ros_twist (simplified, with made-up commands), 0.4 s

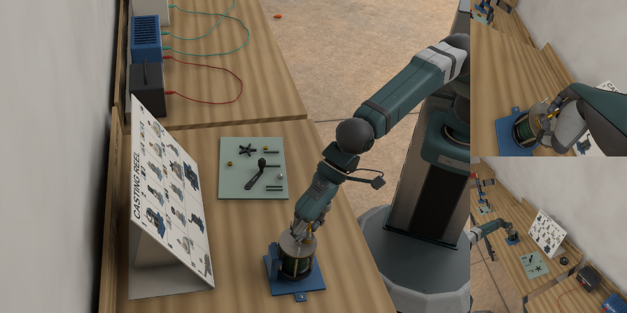R 697 -316 134, 5 -5 -100, 90 -44 7, 8, tips 17 31 107, 18 63 108, 6 44 69. Base. Camera 1394 -198 969, -69 -28 -66, -38 92 0

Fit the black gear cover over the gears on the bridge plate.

twist: {linear: {x: -0.001, y: 0.000, z: 0.091}, angular: {x: 0.00, y: 0.00, z: 0.00}}
gripper: {position: 0.007}
thumb: {thumb_x: 0.000, thumb_y: 0.000, thumb_z: 0.000}
index: {index_x: 0.000, index_y: 0.000, index_z: 0.000}
middle: {middle_x: 0.000, middle_y: -0.001, middle_z: 0.006}
cmd_vel: {linear: {x: 0.000, y: 0.000}, angular: {z: 0.000}}
